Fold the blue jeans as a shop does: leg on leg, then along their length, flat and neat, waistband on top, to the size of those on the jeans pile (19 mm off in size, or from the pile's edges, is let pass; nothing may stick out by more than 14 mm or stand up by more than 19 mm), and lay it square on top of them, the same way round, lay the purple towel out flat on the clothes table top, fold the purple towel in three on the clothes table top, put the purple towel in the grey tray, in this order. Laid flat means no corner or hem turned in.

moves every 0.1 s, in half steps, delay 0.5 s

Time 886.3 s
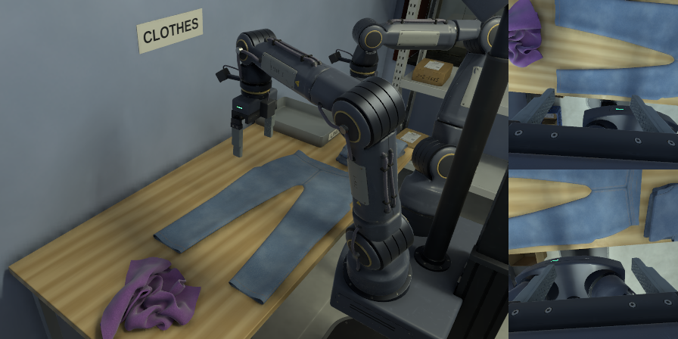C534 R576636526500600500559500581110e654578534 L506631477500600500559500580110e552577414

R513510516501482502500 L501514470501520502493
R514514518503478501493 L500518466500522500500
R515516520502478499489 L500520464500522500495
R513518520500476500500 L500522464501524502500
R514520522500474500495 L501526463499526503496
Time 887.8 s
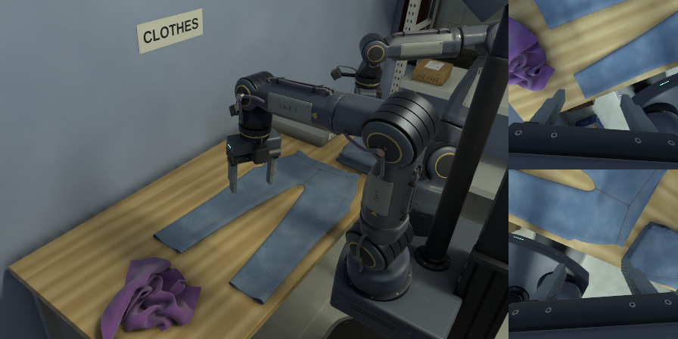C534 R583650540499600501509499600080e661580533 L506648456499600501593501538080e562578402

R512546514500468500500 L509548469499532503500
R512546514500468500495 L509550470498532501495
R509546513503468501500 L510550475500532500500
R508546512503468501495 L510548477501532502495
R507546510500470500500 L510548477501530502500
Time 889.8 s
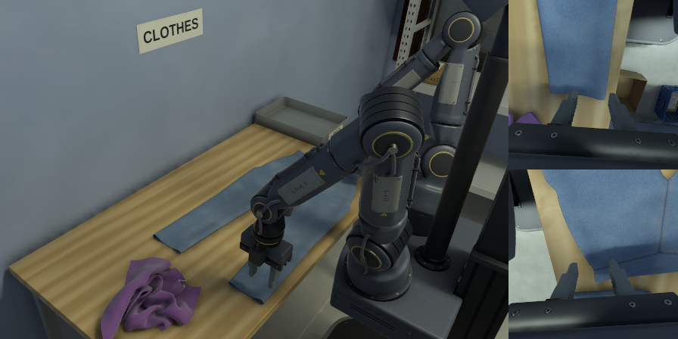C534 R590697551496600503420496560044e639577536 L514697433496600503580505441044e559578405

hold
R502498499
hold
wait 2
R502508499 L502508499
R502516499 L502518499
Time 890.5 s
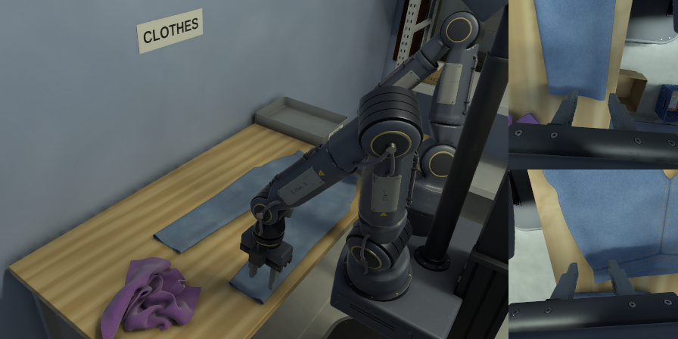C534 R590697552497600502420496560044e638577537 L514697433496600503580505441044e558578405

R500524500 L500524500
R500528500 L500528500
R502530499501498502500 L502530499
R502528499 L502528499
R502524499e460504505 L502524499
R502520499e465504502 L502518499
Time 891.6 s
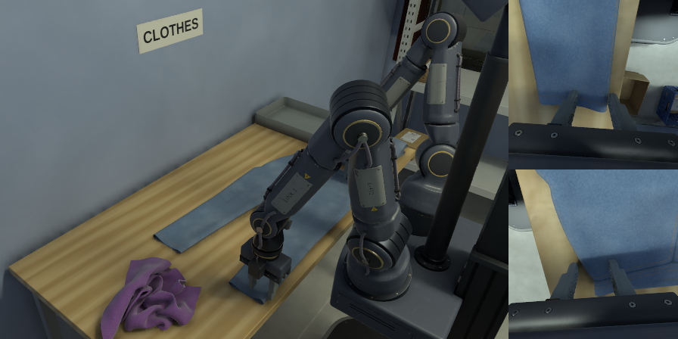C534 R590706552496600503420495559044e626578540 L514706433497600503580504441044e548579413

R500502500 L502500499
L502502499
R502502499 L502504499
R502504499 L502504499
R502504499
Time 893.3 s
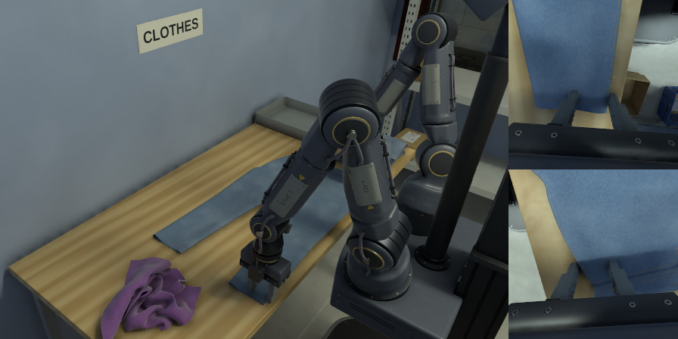C534 R590709552496600503419495559044e622579540 L514709433497600503580504441044e544579415

hold
R500504500499500498490 L499502503500500500494
R501504502 L497502504
R501504502499500498492 L497502504501500502494
R499504503
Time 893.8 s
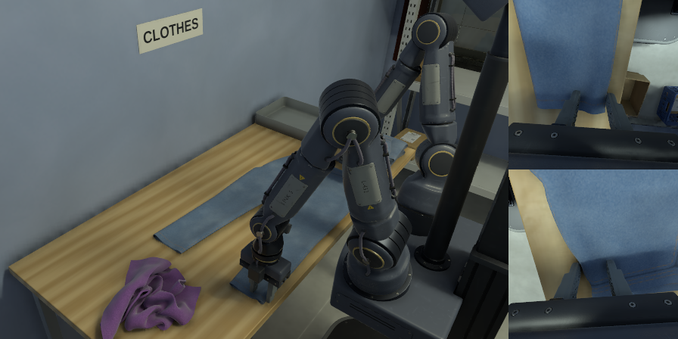C534 R590709552495600503419494559038e622579540 L514709433497600503580504441033e544579415

R500504500499500498495 L498502501500500500494
R499504503 L496504502
R499504503499500498494 L499502503500500500495
L497502504
R499504503500500500497 L498504501498500501497
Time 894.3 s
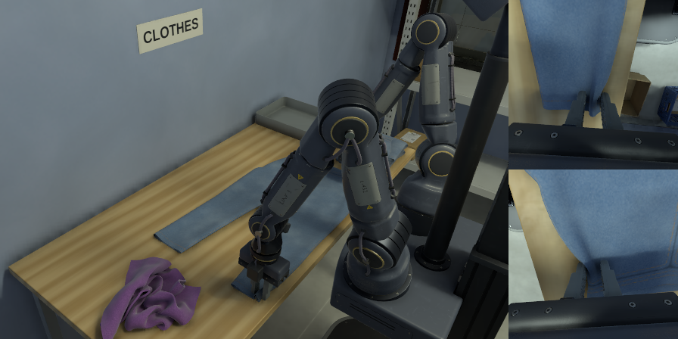C534 R589709552496600503419495559020e622579541 L513709433496600503580505440021e544579416

R497504504 L496504502
R497504504 L496502502500500500500
R497502504
R496502505 L496504502
R497504504
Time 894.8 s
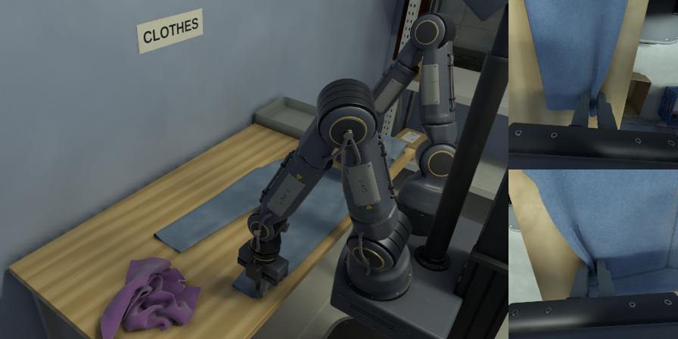C534 R588709553496600503419495559008e621579541 L512709434496600503580505440007e543579416

hold
L498502501
hold
hold
hold
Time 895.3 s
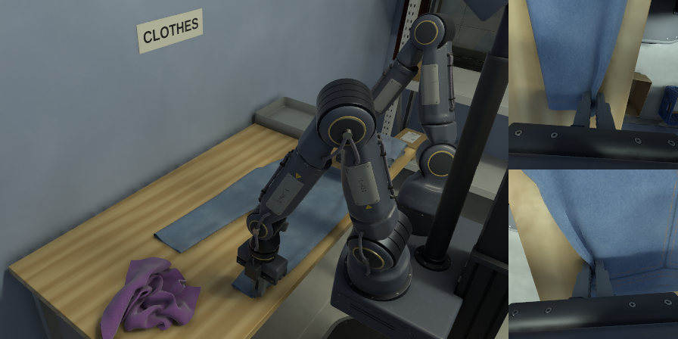C534 R587709553496600503419495559006e621579541 L512709434496600503580504440007e543579416

R499500503501502497500 L498498501
R499496503 L498494501
R501492502500502500495 L500486500
R500486500 L500478500
R500480500 L498472501
R499476503 L496468502
R497474504 L496464505
R496472505 L492462506
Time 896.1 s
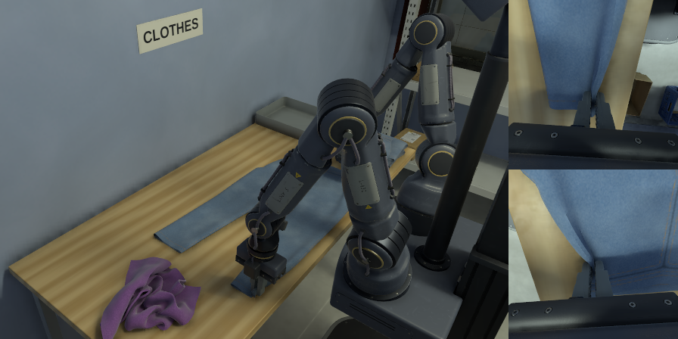C534 R587708554497600503420496560006e621579541 L511708435496600503580504440007e544579416

R492472506 L488462508
R491472509 L486462512
R489472510502500499500 L482460514
R488472511 L480462515
R486472512 L478462518
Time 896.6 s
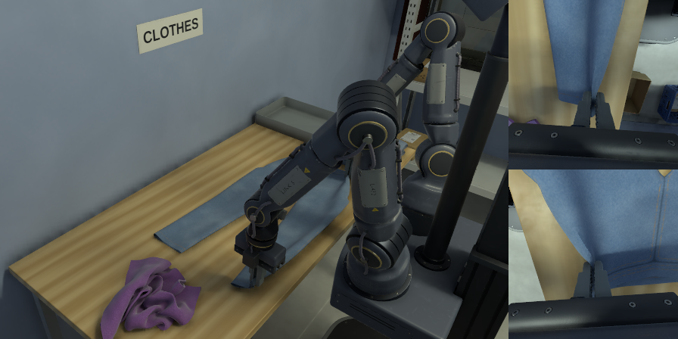C534 R586703554497600502420496560004e627578539 L510700436496600503580505440007e551578411

R483474515 L474464520
R480476517 L471464522
R480476517 L470468525
R478478518 L466470526
R477480521499500498500 L465472527499500498500
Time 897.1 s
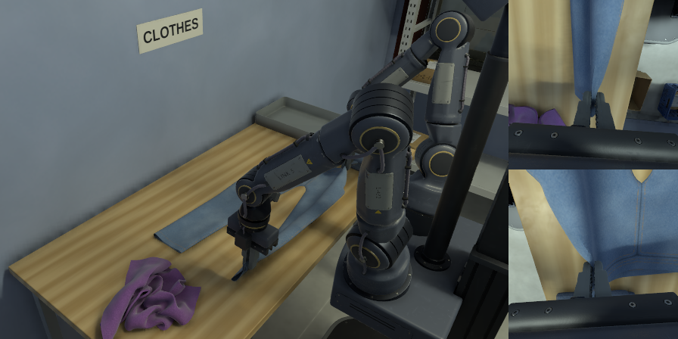C534 R583695557497600503420495560003e632577538 L505690439496600503580505440007e556577407

R475482522495500496500 L463476528497500495500
R474484520495500494500 L462480531495500494500
R473488521494500492500 L460482532494500492500
R472490524494500492500 L458484533494500492500
R473492523494500492500 L459490530494500492500
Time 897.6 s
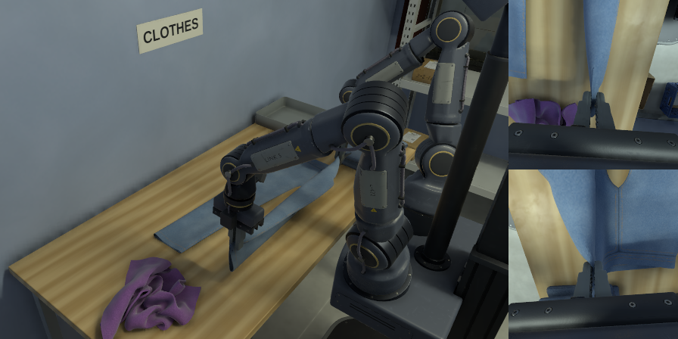C534 R577689561497600503420496560004e632577538 L497681446496600502580504440007e554577409

R473494523495500491500 L459494530494500492500
R473498523495500491500 L460498532495500494500
R472500524494500492500 L457500534495500494500
R474502524494500492500 L458504533494500492500
R473504523494500492500 L460508532494500492500
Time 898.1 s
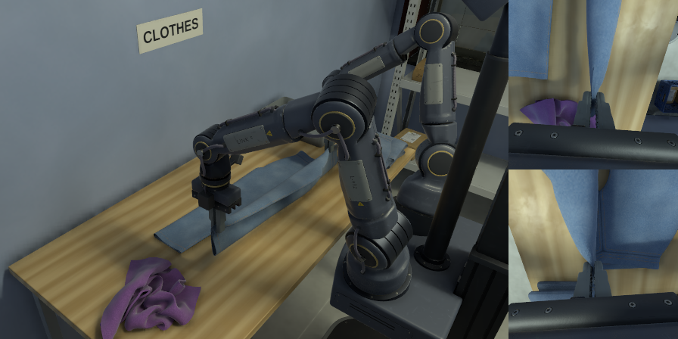C534 R569685567504600497420505560004e623579541 L486676454504600497580495440007e543579420

R473508523494500492500 L459510530494500492500
R475510522495500491500 L461512529494500492500
R478510518495500491500e454528510 L466516526495500494500
R481510516495500494500 L471518522495500496500
R484510513495500496500 L475516517495500496500
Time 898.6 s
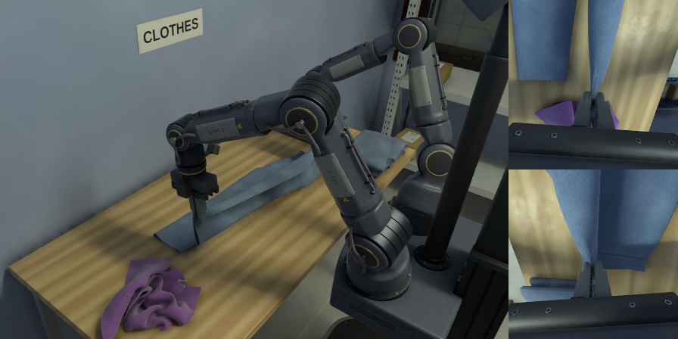C534 R561685574511599492421514559003e612583545 L474677463512599492579486441007e531585432

R488510511497500495500 L479514515495500496500
R491510509497500495500 L484512513498500496500
R493508508 L488510508498500496500
R497504504499500498500 L496506505
hold
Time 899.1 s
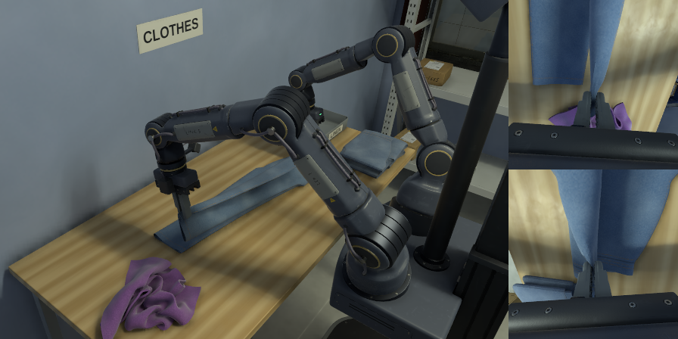C534 R554688579518597487422523558003e600590549 L464681470518597486578477442007e520595444

hold
hold
hold
hold
hold
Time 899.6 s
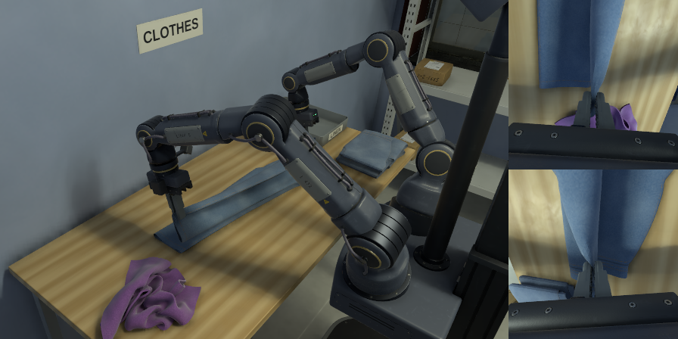C534 R552691581521597485423526558003e595594551 L461684473522596484577473442007e514601448

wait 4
R499500503496500497500 L495500503496500497500
R494502505492498493500 L488502506495500494500
R491508509494498492500 L485512510495500494500
R491512509496500493500 L486518512495500496500
R493512508496500493500 L488520511495500496500
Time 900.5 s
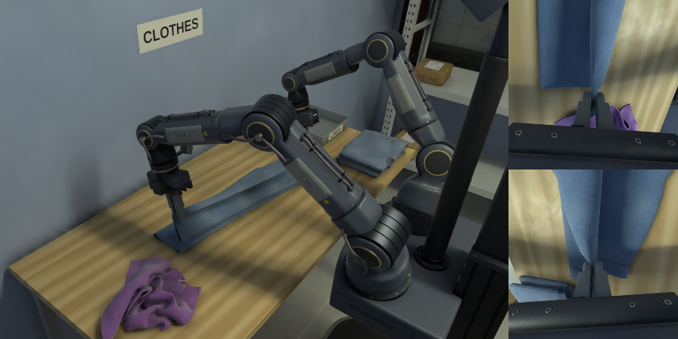C534 R552691581521597485423526558003e595594551 L461684473521596484577474442007e514601448

R492514506495500496500 L485520510495500494500
R492516506495500496500 L487522509495500496500
R493516508497500495500 L488522508495500496500
R495516507498500496500 L490522507
R494516505 L490524507
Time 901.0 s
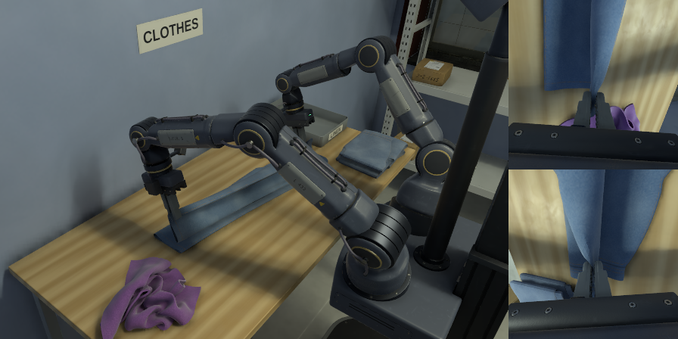C534 R550693583527594481424533556003e591599554 L457687476526595481576468444007e510608453

R496516505 L492524506
R497518504 L494526505
R497520504 L493526504
R497518504 L495524503
R499516503 L496522502
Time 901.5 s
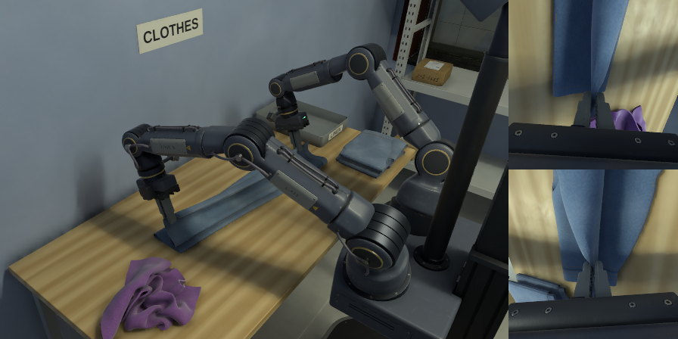C534 R547697584530593478425537555003e586605556 L453693478530593477575463445007e505619458

R501512502 L498518501
R500510500 L500514500
R502508499 L500512500
R502506499 L500510500
R502504499
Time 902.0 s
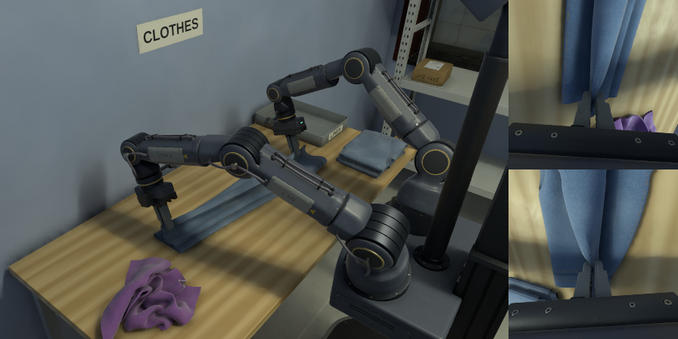C534 R546702586530593478425537555003e583609558 L451700480530593477575463445007e502626459

hold
L504500498
hold
L502498499
hold
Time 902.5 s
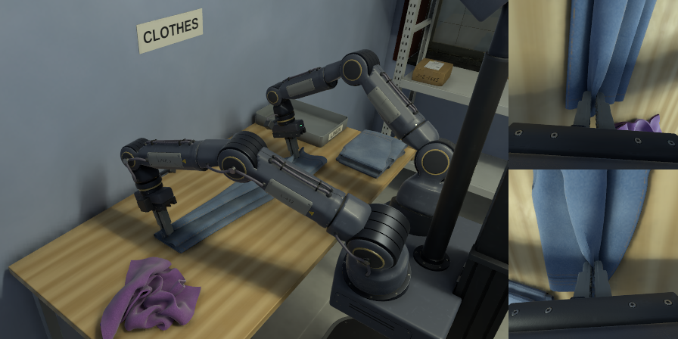C534 R545705586530593478425537555003e583611558 L450704480530593477575463445007e501629460

hold
hold
hold
L504498498
L505496497
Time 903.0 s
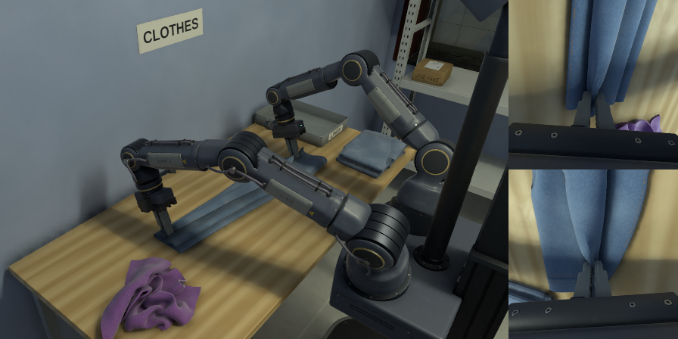C534 R545705586530593478425537555003e582611559 L450704480530593478575463445007e501629460

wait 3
R505494497 L506492495
R507486496 L513482491
R509482495 L516476487
R510480493499500498500 L518474486
R512480492 L518476486e512472498
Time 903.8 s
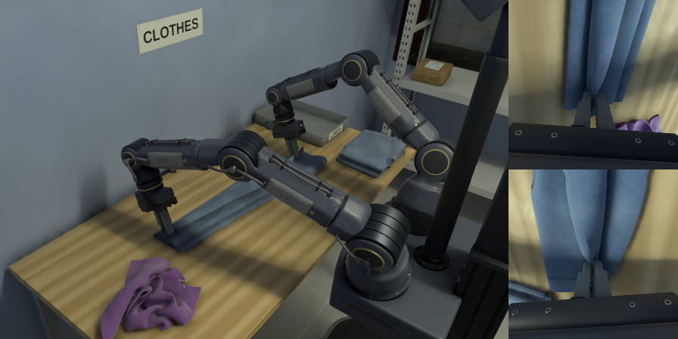C534 R545705586530593478425537555003e582611559 L451704480530593478575463445007e502628460

R513480491 L520474485
R515478490 L521472485
R515476490 L524472481
R519476488 L526474480501500497500
R521474485 L529474478
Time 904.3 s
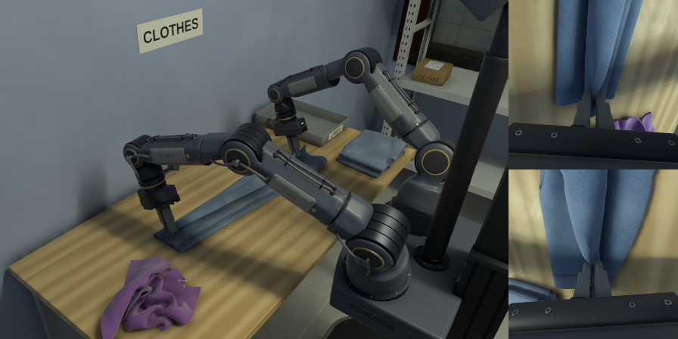C534 R546702585530593478426537555003e584608558 L454700478530593478575463445007e504622458

R523474484 L531474477500500500500
R525474483 L531476477
R520482487 L524482481
R512490492 L514490488
R505500497 L506504495
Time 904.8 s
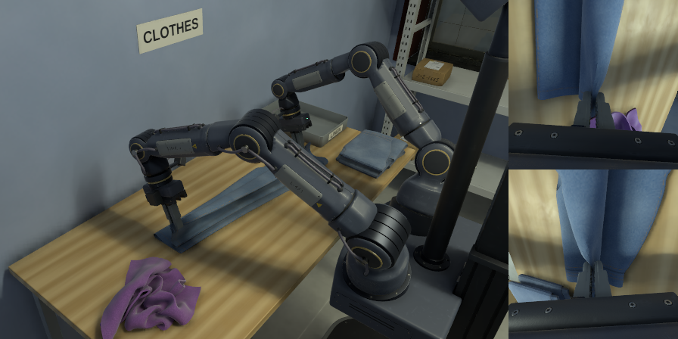C534 R550696582530593477426538555003e588603556 L459693474530593478574463445007e508612455

R500508500 L502518499
R497516504 L498526501
R496520505 L497528504
R496520505e480516501 L496526505
R494518505 L492524506
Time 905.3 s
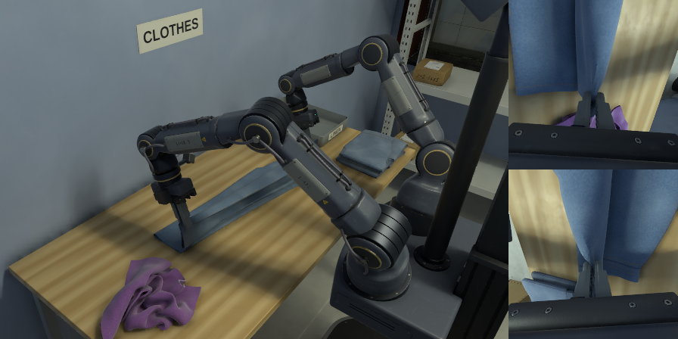C534 R555691579530593477426538555003e593598554 L465689469530593478575463445007e513603450

R488520508 L487526509
R488520511 L481524512
R488520511 L482520514
R489516510 L484516513
R490514507 L486512512
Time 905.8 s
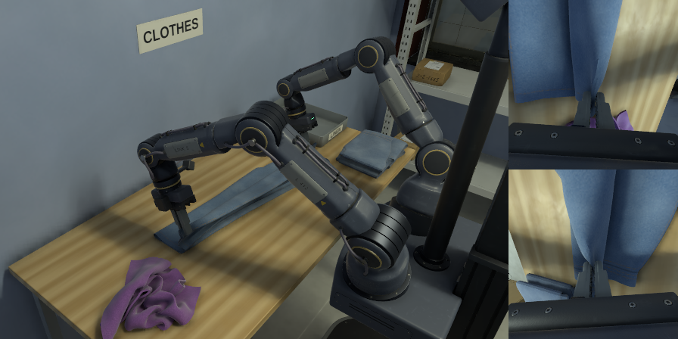C534 R554696580530593477426538555003e590600554 L465695470530593478574462445007e511607452

R494512505 L487510509
R494510505 L488510508
R495508503 L490508507
R496508502 L492506506
R497506504 L492504506
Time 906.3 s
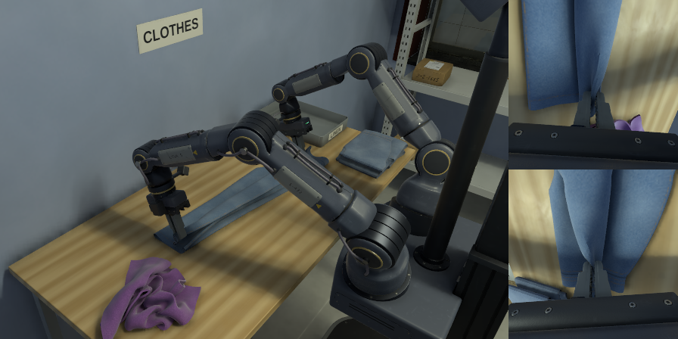C534 R550701583531592477426538555003e586605556 L460701474530593478574462445007e507614455

R497506504 L494502505
L496502505
R500502500
hold
hold
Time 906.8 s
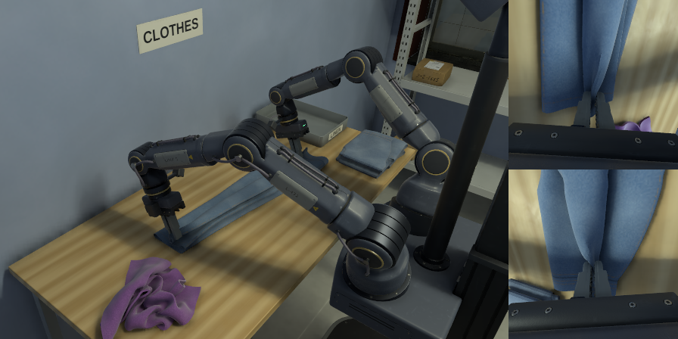C534 R548704584530593477426538555003e584608557 L457704476530593478574462445007e504619457

hold
R501498502503500501510 L498498501501500502505
R497498504504500503521 L495498503502500504518
R496498505 L494498505
R494498505502500504531 L494498505502500504527
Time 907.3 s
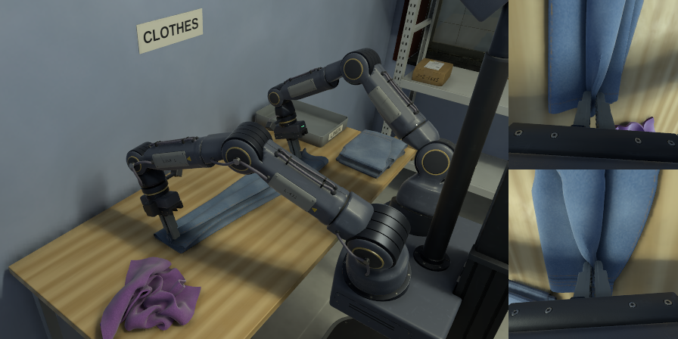C534 R547705584530593477426538555003e583610558 L455705477530593478574463445007e504622458

R494498505503500505500 L494498505502500504500
R494496505505500504519 L494496505505500504521
R494496505505500504500 L494498505505500504500
R494498505505500506508 L494498505504500507508
R494498505504500507500 L494498505504500507500
R492496506504500507500 L492496506505500506500
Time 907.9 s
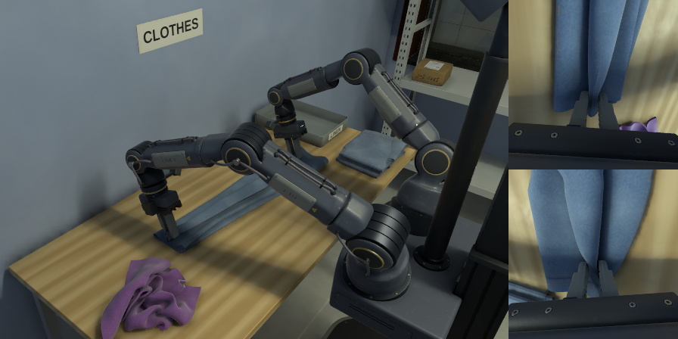C534 R546705586529593479425536556023e583609558 L454705478528594479575465444021e503622458

R488496508505500506500 L488496508505500506500
R485496510506500508500 L486496512506500508500
R484498513506500508500 L483496515506500508500
R483496515506500508500 L481496516506500508500
R483496515506500508500 L479496515506500508500
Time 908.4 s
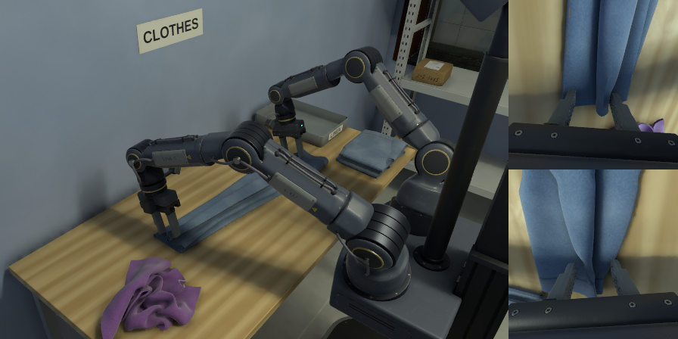C534 R544704587524596483423529557050e584608557 L451704480524596482577470443050e504621458

R482494514506500508500 L480496515506500508500
R486492512506500508500 L486494512506500508500
R490490507506500508500 L490490507505500509500
R496484505505500506500 L494482505505500509500
R498476505504500507500 L497474504505500506500
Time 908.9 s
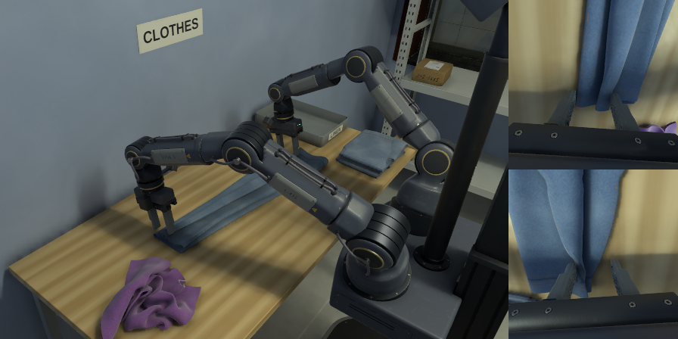C534 R539704590517598488422521558050e584608557 L447704483517598487578479442050e504621457

R499470507504500507500 L499468503505500506500
R504466507505500506500 L500464500505500504500
R510462506505500504500 L504460498503500505500
R518458509505500504500 L506458495504500507500
R526452511504500507500 L512452489505500506500
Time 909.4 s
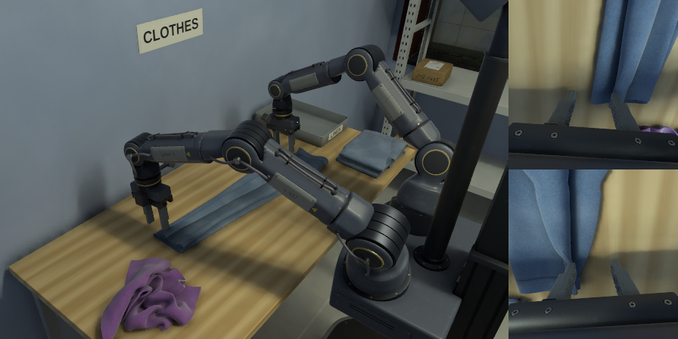C534 R536702593511599493421513559050e585606557 L443702486510599492580487441050e504620457

R532448510504500507500 L516448483505500504500
R539444511505500504500 L518444482505500504500e529456483
R540444513505500504500 L519444481505500506500
R528464506 L513464486
L506486495
